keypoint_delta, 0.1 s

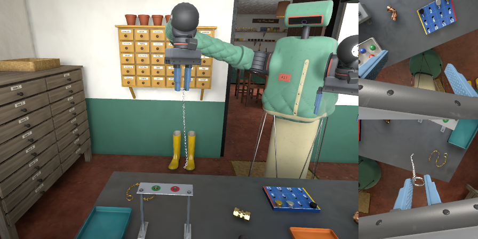R 11 135 714, -2 100 -5, -87 -4 -49, 23. L 540 217 705, 0 100 0, -76 0 65, 110. Camera 551, 1 33 94, 100 -2 0

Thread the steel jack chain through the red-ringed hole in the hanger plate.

R498455479494501496502501500 L501500500499500500499499500
